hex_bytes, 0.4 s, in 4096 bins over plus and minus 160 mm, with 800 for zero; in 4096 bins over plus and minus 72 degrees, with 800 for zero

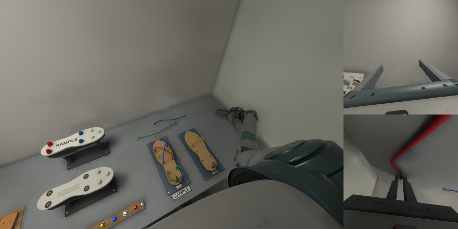R 377 765 710, -46 55 70, -83 1 -56, 17. L -626 247 28, -37 7 93, 88 -28 37, 128. Base. Head -27 49. Camera 1602, 0 75 66, 100 0 0

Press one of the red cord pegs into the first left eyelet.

7E58227F6800800800FFF800800800800800800000800800800800800
